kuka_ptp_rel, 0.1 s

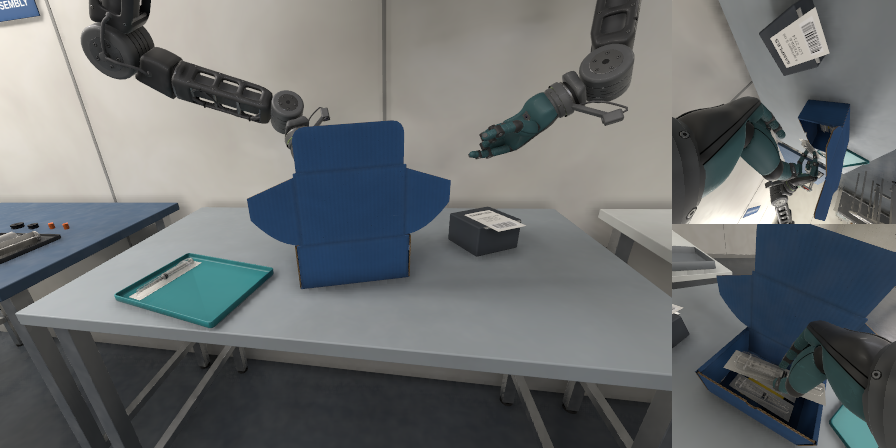R joints -38 32 -68 111 112 53 -74, 21 -4 161, -1 32 -95, 100 0 -1, 8, tips 15 30 125, 16 61 126, 6 44 66, -10 41 59. L joints 19 86 -85 110 129 -56 100, 122 279 261, -2 -99 -17, 74 -13 66, 29, tips 15 -16 124, 15 -77 125, 6 -43 74, -10 -40 66. Torso joints 653. Base. Camera 672 -141 366, -91 19 -37, 23 97 -6

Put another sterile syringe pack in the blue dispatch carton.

R: PTP_REL {A1 -0.02, A2 -2.15, A3 0.40, A4 -2.15, A5 -0.56, A6 0.87, A7 1.83}
R: GRIP(0.0)
L: GRIP(28.6)
